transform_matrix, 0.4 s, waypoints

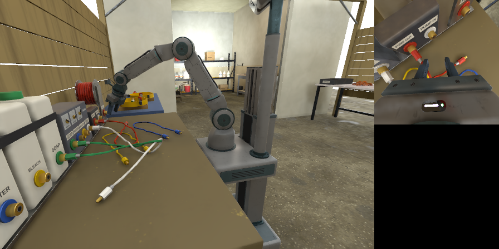R 639 -243 122, 42 -33 -85, -53 -85 6, 42. Base. Camera 410 800 350, -19 -93 -32, -98 21 -3
matrix: 0.738 -0.529 0.419 0.639 -0.422 -0.846 -0.326 -0.243 0.527 0.064 -0.848 0.122; gripper: 0.042
base: 0.000 0.000 0.000

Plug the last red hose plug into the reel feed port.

matrix: 0.431 -0.872 0.233 0.613 -0.733 -0.489 -0.474 -0.290 0.527 0.033 -0.849 0.106
